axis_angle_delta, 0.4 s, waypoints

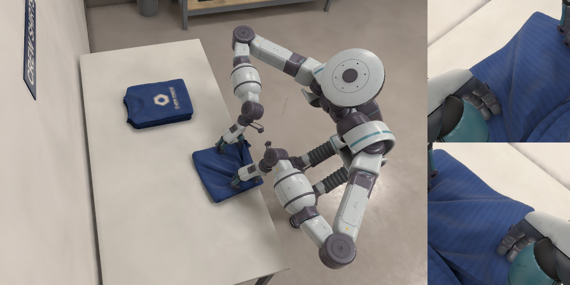R 590 -111 32, -10 0 -99, 99 11 -10, 71, tips 21 16 153, 30 108 154, 6 107 154. L 583 102 30, -10 0 -100, -99 5 10, 71, tips 22 -14 152, 30 -104 153, 7 -106 153. Base. Camera 1047 805 1509, -21 -54 -82, -96 28 6

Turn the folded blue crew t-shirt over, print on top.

right position: 0.1 0.1 -0.2; rotation: -0.10 0.99 -0.12 1.0; gripper: 3.4; thumb: 0.2 2.2 -0.3; index: 0.0 -1.9 -0.1; middle: 0.0 -1.0 0.0
left position: 0.1 0.1 -0.4; rotation: -0.19 0.98 -0.05 1.2; gripper: 3.8; thumb: 0.1 -2.4 -0.2; index: 0.0 1.7 -0.1; middle: 0.0 0.9 0.0
base: 0.0 0.0 0.0
